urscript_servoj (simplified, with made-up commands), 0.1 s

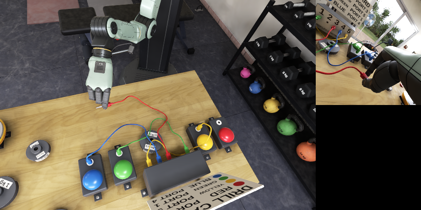R joints 20 19 107 20 -75 -25, 703 -136 96, 30 -4 -95, 95 13 29, 0, tips 20 43 149, 21 70 150, 8 54 78, -13 51 69. Torso joints 568. Base. Camera 1031 34 679, -52 4 -85, -12 99 12
servoj([0.3562, 0.3360, 1.8620, 0.3486, -1.3098, -0.4397])
rq_move(255)
set_thumb([0.020, 0.043, 0.149])
set_index([0.021, 0.070, 0.150])
set_middle([0.008, 0.054, 0.078])
set_ring([-0.013, 0.051, 0.069])
set_torso([0.568])
set_base([0.000, 0.000, 0.0000])

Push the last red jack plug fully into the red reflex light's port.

servoj([0.2698, 0.2651, 1.9433, 0.2844, -1.2539, -0.2086])
rq_move(254)
set_thumb([0.022, 0.055, 0.145])
set_index([0.023, 0.059, 0.148])
set_middle([0.008, 0.054, 0.076])
set_ring([-0.013, 0.051, 0.068])
